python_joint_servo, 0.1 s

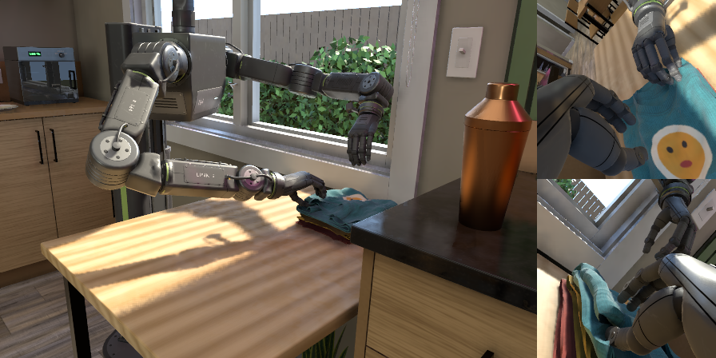R joints 2 56 -36 114 8 0 37, 468 -159 68, 51 43 -74, 57 48 67, 27, tips 12 20 104, 18 59 105, 3 59 105, -11 58 103, -23 60 92. L joints 79 2 -78 49 107 -71 -74, 573 -93 161, 11 -7 -99, 37 93 -3, 25, tips 13 -21 104, 18 -58 105, 3 -58 105, -11 -59 102, -23 -60 92. Torso joints 703. Base. Camera 613 -1179 421, -24 93 -28, 97 25 2
right.servo_j([0.036, 0.985, -0.620, 1.993, 0.139, -0.002, 0.646])
right.gripper.move(0.027)
right.move_thumb(0.012, 0.020, 0.104)
right.move_index(0.018, 0.059, 0.105)
right.move_middle(0.003, 0.059, 0.105)
right.move_ring(-0.011, 0.058, 0.103)
right.move_little(-0.023, 0.060, 0.092)
left.servo_j([1.371, 0.041, -1.353, 0.858, 1.874, -1.236, -1.298])
left.gripper.move(0.025)
left.move_thumb(0.013, -0.021, 0.104)
left.move_index(0.018, -0.058, 0.105)
left.move_middle(0.003, -0.058, 0.105)
left.move_ring(-0.011, -0.059, 0.102)
left.move_little(-0.023, -0.060, 0.092)
torso.move(0.703)
base.move(0.000, 0.000, 0.000)

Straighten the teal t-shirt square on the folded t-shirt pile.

right.servo_j([0.035, 0.989, -0.617, 2.000, 0.141, -0.006, 0.647])
right.gripper.move(0.017)
right.move_thumb(0.013, 0.027, 0.103)
right.move_index(0.018, 0.055, 0.105)
right.move_middle(0.003, 0.056, 0.105)
right.move_ring(-0.011, 0.055, 0.103)
right.move_little(-0.023, 0.057, 0.092)
left.move_thumb(0.013, -0.020, 0.104)
left.move_index(0.018, -0.058, 0.106)
